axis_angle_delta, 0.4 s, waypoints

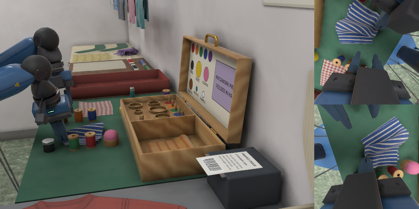R 350 -78 782, 16 27 -95, 99 0 17, 2. L 350 26 824, 12 -14 -98, -97 -21 -9, 38. Base. Camera 453 -1056 1177, 17 94 -31, 98 -19 -3

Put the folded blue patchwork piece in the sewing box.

right position: 0.1 -0.3 0.1; rotation: 0.98 0.14 0.17 11.1; gripper: 0.0
left position: 0.1 -1.8 -1.2; rotation: -0.65 0.29 0.70 10.5; gripper: 3.5
base: 0.0 0.0 0.0
